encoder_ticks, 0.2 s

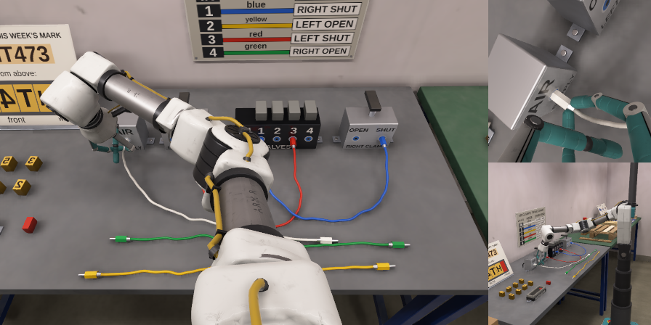R joints 62 5 -65 61 -145 80 57, 698 68 902, 39 -5 -92, -91 12 -40, 35, tips 0 53 154, 9 3 199, -8 3 200. Torso joints 467. Base. Camera 40 -193 1594, 62 -7 -78, -13 -99 -2
2755,2105,1313,2739,400,2964,2693,35,0,53,154,9,3,199,-8,3,200,467,0,0,2048

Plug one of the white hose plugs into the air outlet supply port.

2750,2110,1309,2757,398,2972,2704,31,0,53,155,-3,6,196,4,6,197,467,0,0,2048
